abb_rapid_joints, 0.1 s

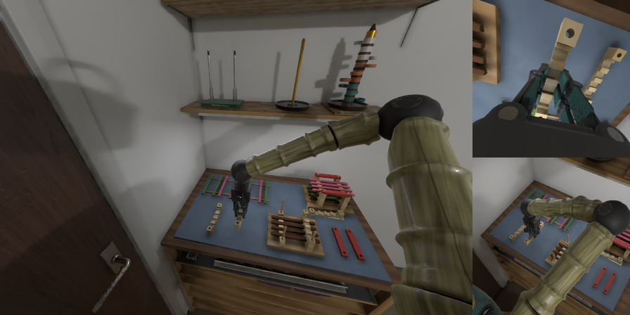R joints 120 32 49 117 -76 -59 91, 643 -86 104, 1 0 -100, 32 95 0, 22. Torso joints 671. Base. Camera 140 -11 694, 86 -9 -51, -11 -99 0
MoveAbsJ [120.0,31.5,49.3,116.8,-76.0,-58.6,91.1], vmax, fine, tool0;
g_MoveTo 21.5;
Set_torso [671.1];
Set_base [0.0,0.0,0.0];

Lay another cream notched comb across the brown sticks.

MoveAbsJ [123.6,36.9,48.2,119.8,-74.8,-61.2,87.6], vmax, fine, tool0;
g_MoveTo 17.7;
